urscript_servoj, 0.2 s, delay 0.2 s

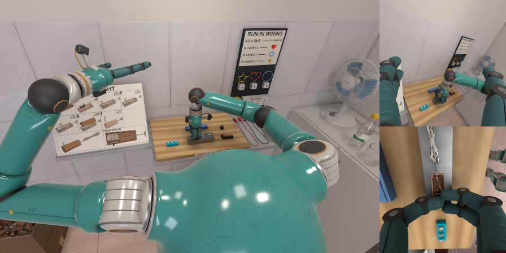R joints 88 33 -58 80 -105 97 60, 533 -50 54, 0 0 -100, -100 -3 0, 0, tips 0 -7 129, 12 6 131, -12 6 131. L joints 42 72 39 138 -89 65 -46, 389 220 487, 76 -65 -7, -61 -74 29, 126, tips 0 75 145, 12 -74 147, -12 -74 147. Torso joints 447. Base. Camera -226 194 731, 76 -22 -61, -24 -97 5
servoj([1.5281, 0.5763, -1.0181, 1.3991, -1.8383, 1.6952, 1.0473]) # right
rq_move(255) # right
set_thumb([0.000, -0.007, 0.129]) # right
set_index([0.012, 0.006, 0.131]) # right
set_middle([-0.012, 0.006, 0.131]) # right
servoj([0.7318, 1.2524, 0.6880, 2.4089, -1.5463, 1.1397, -0.8108]) # left
rq_move(0) # left
set_thumb([0.000, 0.075, 0.145]) # left
set_index([0.012, -0.074, 0.147]) # left
set_middle([-0.012, -0.074, 0.147]) # left
set_torso([0.447])
set_base([0.000, 0.000, 0.0000])

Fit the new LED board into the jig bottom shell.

servoj([1.5268, 0.5760, -1.0188, 1.3986, -1.8393, 1.6935, 1.0468]) # right
rq_move(251) # right
set_thumb([0.000, -0.011, 0.129]) # right
set_index([0.012, 0.010, 0.131]) # right
set_middle([-0.012, 0.010, 0.131]) # right
